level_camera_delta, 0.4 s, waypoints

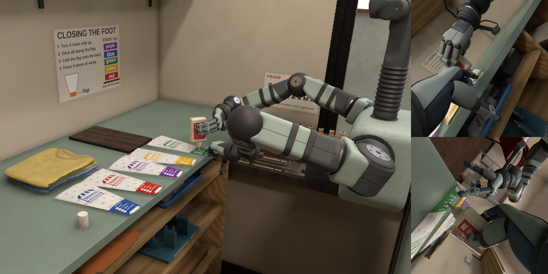R -6 451 1271, -91 26 -32, 33 -1 -94, 23, tips 12 18 105, 18 54 106, 3 53 105, -10 53 102. L 55 543 1219, -31 86 40, 52 50 -69, 61, tips 12 10 103, 13 -89 104, 5 -37 63, -9 -34 55. Base. Camera 1331, 2 35 94, 100 -4 0

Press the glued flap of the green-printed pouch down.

R500500500500500500485t500515497i500492498m500496499r500499500 L500505500500500500499t500499500i500500500m500500500r500500501 B500500500
